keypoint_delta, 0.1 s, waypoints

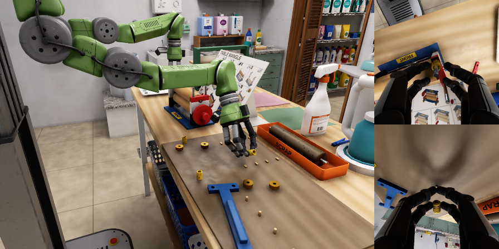R 168 388 670, 25 86 -45, 71 15 69, 0, tips 19 -6 146, 18 7 146, -18 14 147, -18 -15 147. L -63 288 1199, -3 100 0, -4 0 100, 27, tips 18 22 147, 18 -21 146, -18 -21 146, -18 21 147. Base. Camera 443, -1 40 91, 100 1 0

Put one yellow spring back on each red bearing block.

R481509501521473471503487477t500502499i500497498m500494498r500506498 L500501500t500501500i500500500m500500500r500500500 B501500500
